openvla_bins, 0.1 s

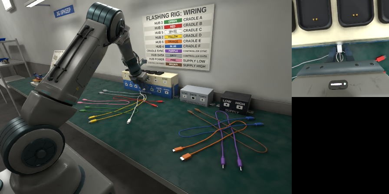R -10 -56 969, 35 66 66, 77 19 -60, 29. Base. Camera 382, -9 -91 -40

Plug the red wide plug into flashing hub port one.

127 124 123 128 128 128 67 128 128 128
